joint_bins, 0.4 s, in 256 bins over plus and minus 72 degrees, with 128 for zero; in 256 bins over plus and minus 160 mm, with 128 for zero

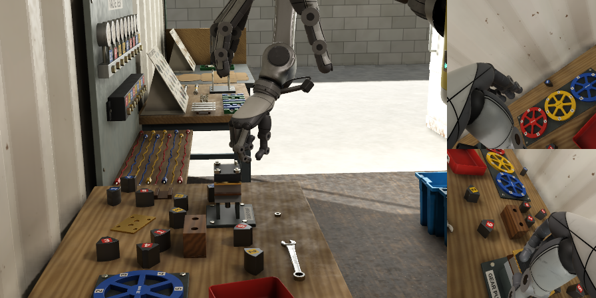R joints 101 69 -147 125 -25 -19 121, 491 -214 988, 0 -1 -100, 73 69 -1, 9, tips 17 33 122, 18 69 123, 7 47 80, -11 44 71. L joints 85 102 -67 122 -92 67 -136, 499 342 1266, 0 0 -100, -100 0 0, 104, tips 9 10 133, 25 -112 135, 6 -113 135, -11 -113 131. Torso joints 831. Base. Camera 571 1071 1349, -1 -97 -25, -100 2 -2

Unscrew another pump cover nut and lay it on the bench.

117 117 150 142 190 67 135 21 128 128 128 128 128 128 128 128 128 128 128 128 128 128 128 128 128 128 128 255 128 128 128 128 128 128 128 128 128 128 128 128 129 128 128 128
